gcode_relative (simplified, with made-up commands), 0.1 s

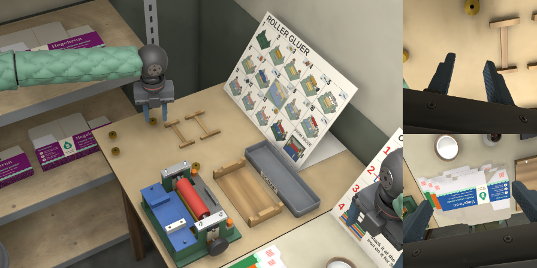R 751 2 303, 0 0 -100, 0 -100 0, 110. L 624 707 91, 0 -1 -100, 92 -40 0, 40. Base. Camera 226 -247 1103, 35 59 -73, 87 -49 1

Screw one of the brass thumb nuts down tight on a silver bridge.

T2 G91 G1 X3.5 Y15.9 Z-10.4 A0.0 B0.0 C5.8 S40.0
